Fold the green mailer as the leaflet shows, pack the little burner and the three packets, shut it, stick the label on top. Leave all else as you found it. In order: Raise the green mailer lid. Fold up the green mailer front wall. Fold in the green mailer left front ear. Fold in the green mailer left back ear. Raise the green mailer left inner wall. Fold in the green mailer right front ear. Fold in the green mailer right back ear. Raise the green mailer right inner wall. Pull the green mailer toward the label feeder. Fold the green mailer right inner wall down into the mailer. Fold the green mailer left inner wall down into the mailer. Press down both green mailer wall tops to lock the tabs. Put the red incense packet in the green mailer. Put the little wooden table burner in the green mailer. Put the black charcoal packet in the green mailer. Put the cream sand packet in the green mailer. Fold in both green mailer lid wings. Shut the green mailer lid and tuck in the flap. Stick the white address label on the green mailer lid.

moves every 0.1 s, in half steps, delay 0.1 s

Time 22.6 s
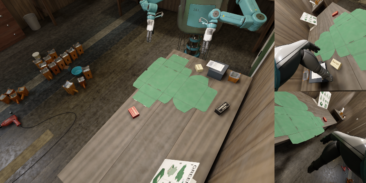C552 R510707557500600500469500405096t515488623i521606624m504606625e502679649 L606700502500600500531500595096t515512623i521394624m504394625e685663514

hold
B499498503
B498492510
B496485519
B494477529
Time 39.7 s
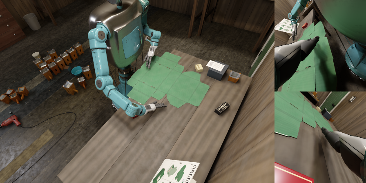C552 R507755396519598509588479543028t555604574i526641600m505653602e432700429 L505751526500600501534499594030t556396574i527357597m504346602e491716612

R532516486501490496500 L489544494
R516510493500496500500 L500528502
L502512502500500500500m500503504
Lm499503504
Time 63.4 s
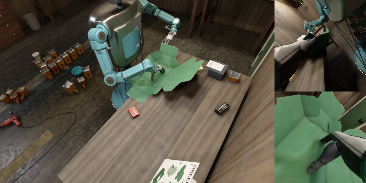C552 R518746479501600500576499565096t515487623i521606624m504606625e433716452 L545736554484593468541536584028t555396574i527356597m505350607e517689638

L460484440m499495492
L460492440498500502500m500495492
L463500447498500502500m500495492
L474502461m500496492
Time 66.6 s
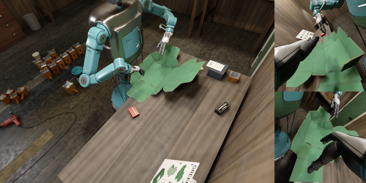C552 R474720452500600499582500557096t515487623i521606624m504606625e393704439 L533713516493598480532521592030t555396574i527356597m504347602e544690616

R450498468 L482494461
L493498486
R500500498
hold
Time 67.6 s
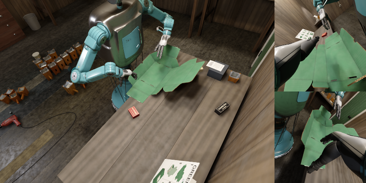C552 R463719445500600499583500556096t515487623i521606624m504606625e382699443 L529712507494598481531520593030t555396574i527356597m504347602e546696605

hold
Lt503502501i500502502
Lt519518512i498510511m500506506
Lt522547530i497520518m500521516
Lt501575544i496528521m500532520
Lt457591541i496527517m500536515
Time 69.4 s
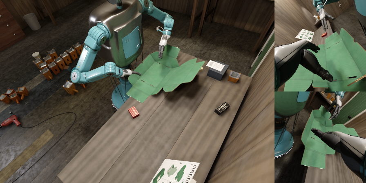C552 R463719445500600499583500556041t574589582i526641601m504648607e382699443 L529712508494598481531520593096t515513623i521394624m504394625e546696605

Rt491505498
hold
hold
Rt499501499
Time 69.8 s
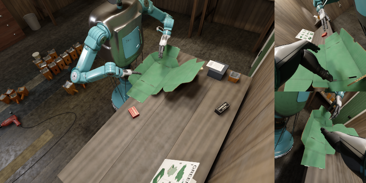C552 R463719445500600499583500556029t556603575i526641600m504653602e382699443 L529712508494598481531520593096t515512623i521394624m504394625e546696605

hold
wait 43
R472518498505496497500 L493518474509502498500
R442536495508494492500 L487536446518504494500
R426544492508492490500 L484544435522504493500
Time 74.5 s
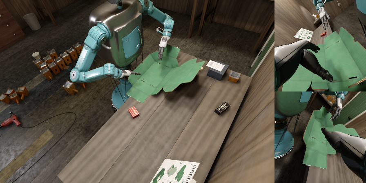C552 R459722445502600502582498557028t555604574i526641600m504653602e380699445 L528715504495599485532516593096t515512623i521394624m504394625e546697601

R428542494506492489500 L485546439520502492500
R433546498506492489500 L489552448518502494500
R438552501508490492500 L491560459513502495500
R447562507508492493500 L493568474509502496500
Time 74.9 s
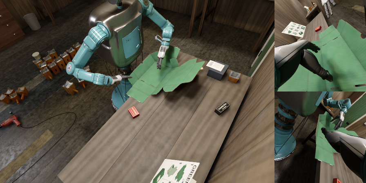C552 R443733444511599509577486562028t555604574i526641600m504653602e367698465 L525727492500600501535499594096t515512623i521394624m504394625e546703579

R458568513506494493500 L497572487
R471572518506494493500 L499574496500500498500
R479570520505494495500e507514534 L500572500
R484556517e509512526 L500556500
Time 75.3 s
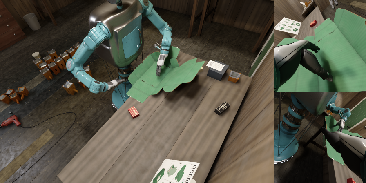C552 R437746447515598514574479564028t555604574i526641600m504653602e366698472 L525741490501600503535497594096t515512623i521394624m504394625e542706579

R494540517500498498500e504508519 L500536500
R522528538 L500520502
R552520554
R562504524 Lm500498501
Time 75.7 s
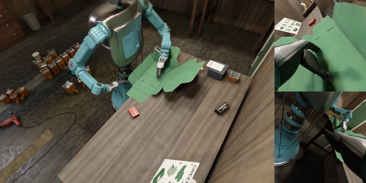C552 R440755455516598514573478565028t555604574i526641600m504653602e368702479 L524746489501600500535500594096t515512623i521394624m504395624e540708582

R562488481
R563476465 Lm500498502
R563470473
R564468496e539522472
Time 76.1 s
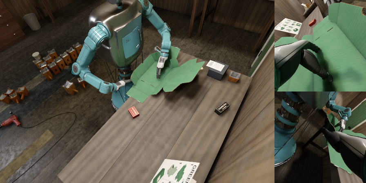C552 R453751451516598514572478565028t555604574i526641600m506652603e376707469 L524746489501600499535501594096t515513623i521394624m504395625e540708582

R564468518e537522488 Lm500497501
R555476541m498502498 Lm499496501
R543488555m499502497
R529500566m499503497
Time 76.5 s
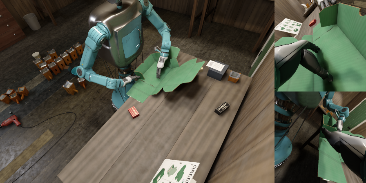C552 R465746459516598514573479565028t555604574i526641600m504652603e382711469 L524746489501600499535501594096t515513623i521394624m504395625e540708582

R518510559
R514510501m501500500 Lm499495501
R514504436i502503496m501499501e525510459
R503502402i502503495e527504442
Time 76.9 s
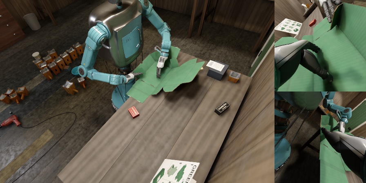C552 R468747460516598514573478565029t555604574i526641600m504654602e385713469 L524746490501600499535501594096t515513623i521394624m504395626e540708582

R487502399 Lm500495500
R474500402i500503496
R472498404498498502500i500502497
R498492407487492503500i500501499 Lm499494499
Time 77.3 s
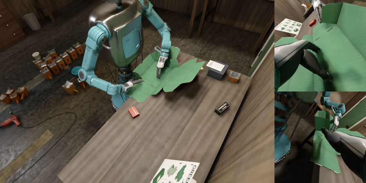C552 R465747441517598515572478565029t555604574i527642600m505654602e386711460 L525746490501600499535501594096t515513623i521394624m504394626e540708582

R531486415477486503500i500501499
R552484421470482506500
R559482425468480505500i500501498e566488433
R561480425468480505500
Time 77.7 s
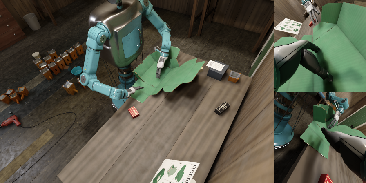C552 R473744421513599497564494577029t555604574i527642599m505654602e398707441 L525746490501600499535501594096t515513623i521394624m504394625e540708582

R563484426468482505500
R570496431477488503500i500501499
R577510437487492501500i500501499
R582520444494496501500
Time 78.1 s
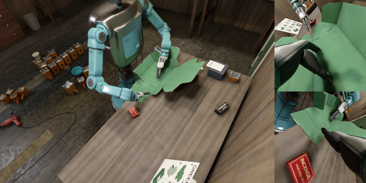C552 R486742408511598482556509582028t555604574i527641601m505654602e410704433 L525746490501600499535501594096t515513623i521394624m504394625e540708582

R583526457i500501498 Lm500494501
R576528498i500502497
R566526537
R539516537 Lm499493500
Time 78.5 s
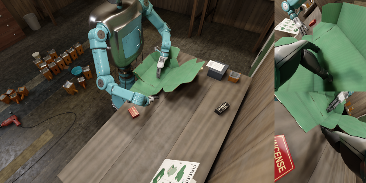C552 R503748405511597480555511583029t555604574i527643598m505654602e430702430 L525746490501600499535501594096t515513623i521394624m504394626e540708582

R515506516
hold
hold
hold
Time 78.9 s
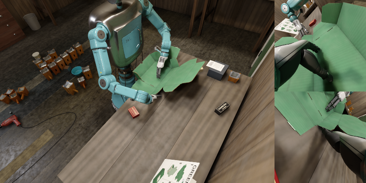C552 R505748407511597480555511583030t555604574i527643597m505654602e431703431 L525746490501600499535501594096t515513623i521394624m504394626e540708582

L500516500
R500502498
Lm499493499
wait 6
R482494518 Lm498493500
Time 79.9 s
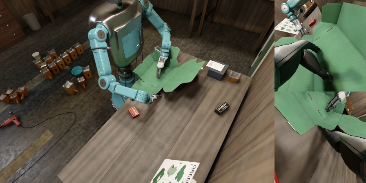C552 R505748407511597480555511583030t555604574i527643597m505654602e431703431 L525746490501600499535501594096t515513623i521394624m504394625e540708582

R462486541
R452480551506504499500e442522522 Lm498493500
R454478549513506499500 Lm499495500
R460484553521508498500m500499500
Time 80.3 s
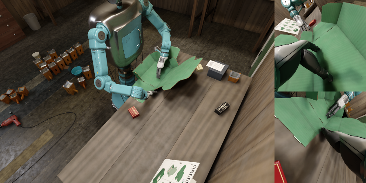C552 R496744417511598484557507582030t555604574i526643597m505654602e420707435 L525746489501600499535501594096t515513623i521394624m503389625e540708582

R467490556529512500500i501501499 Lm500499500
R477496560533514499500 Lm500500501
R486500563533512499500 Lm500501501
R507502563527508500500 Lm500502501
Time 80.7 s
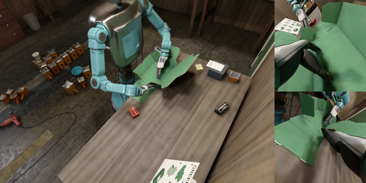C552 R491743430511599504565489576029t555604574i527644597m504652603e413711441 L525746489501600499535501594096t515513623i521394624m504389624e540708582

R528506559518504500500m501502499 Lm500503501
R547512549
R548518535 Lm500504502
R502514517500500500500 Lm500505502
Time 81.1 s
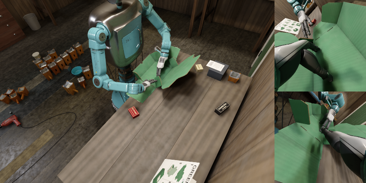C552 R498745441512599512566483573030t555604574i527644597m505654602e418714446 L525746489501600499535501594096t515513623i521394624m504390624e540708582

R449506501e454504514 Lm500506502
R421502489m500500499
R418502482 Lm500507503
R425502469m500499500 Lm501507503
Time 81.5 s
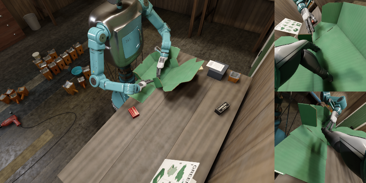C552 R487746440512599512566483573030t555604574i527644597m505654602e409714448 L524746489501600499535501594096t515513623i521394624m503390624e540708582

R430502456m500500501 Lm501508503
R435500449m500500501 Lm501509502
R442500448 Lm501509502
R465500466 Lm501509502
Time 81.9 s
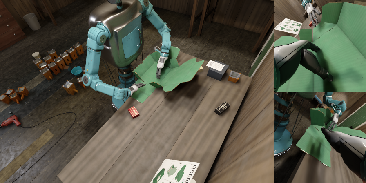C552 R471746430512599512566483573030t555604574i527644597m505654602e396709445 L524746489501600499535501594096t515512623i521394624m504391625e540708582

Lm501510502
hold
hold
Lm501511502
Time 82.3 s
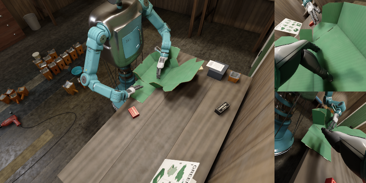C552 R469746428512599512566483573030t555604574i527644597m505653602e395708445 L524746489501600499535501594096t515512623i521394624m504392625e540708582

hold
Lm501511502
Lm501512502
hold
hold
Lm501512502
Lm501513502
hold
hold
Lm501514503
hold
hold
hold
Lm501514502
Lm501515502
hold
hold
hold
hold
Lm501515502
hold
Lm501516502
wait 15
Lm501516502
R482504498502504498500
